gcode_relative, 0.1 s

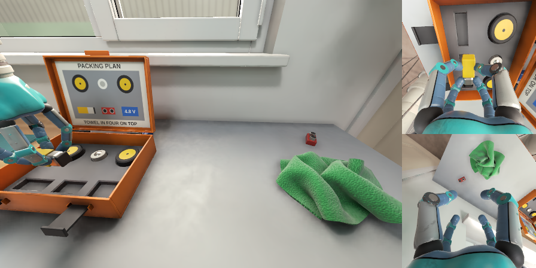R 524 -245 388, 0 0 -100, 0 100 0, 59, tips 0 -36 123, 36 0 123, 0 36 123, -36 0 123. L 284 332 100, 1 0 -100, 63 78 0, 27, tips 0 19 123, 22 0 123, 0 -21 123, -19 0 123. Base. Head 12 33. Camera 164 19 259, 82 18 -55, 21 -98 0

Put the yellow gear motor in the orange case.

T1 G91 G1 X0.0 Y0.0 Z0.0 A0.0 B0.0 C0.0 S59.8
T2 G91 G1 X-6.3 Y18.2 Z0.2 A-0.2 B-0.2 C0.6 S12.3
T2 M100 (middle) 1.0 0.0 0.0
